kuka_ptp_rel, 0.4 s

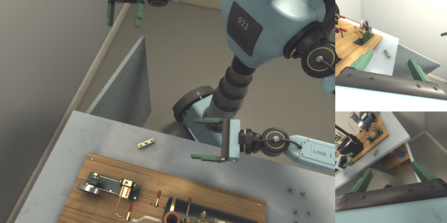R joints 31 44 4 127 -97 93 19, 420 -241 1108, 50 62 -61, 55 -77 -33, 110. L joints 34 87 -56 139 -6 -14 -94, 407 217 1028, 75 -61 -26, -61 -79 10, 98. Torso joints 279. Camera 618 383 1666, -25 -40 -88, -87 50 2

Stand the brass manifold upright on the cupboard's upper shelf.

R: PTP_REL {A1 0.20, A2 0.07, A3 0.02, A4 0.08, A5 0.14, A6 0.10, A7 0.19}
L: PTP_REL {A1 11.58, A2 -17.81, A3 -7.33, A4 -0.80, A5 15.27, A6 -29.89, A7 -14.33}
L: GRIP(81.6)
SET_torso({t1 -1.1})
